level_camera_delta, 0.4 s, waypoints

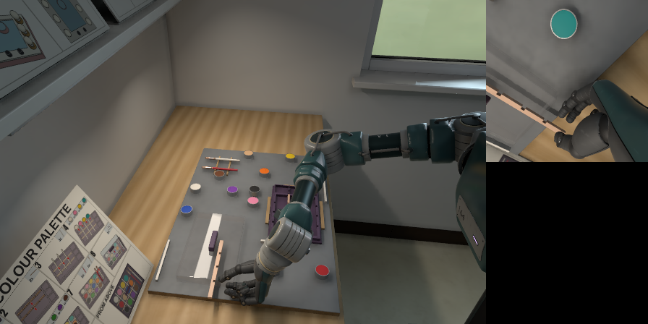R -29 729 543, -90 43 9, 43 90 -5, 20, tips 15 29 124, 24 64 126, 6 64 126, -10 40 66, -21 39 60. Base. Camera 798, 1 57 82, 100 -1 0

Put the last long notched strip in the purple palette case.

R469524505501500500499i500500500m500500500l501500500
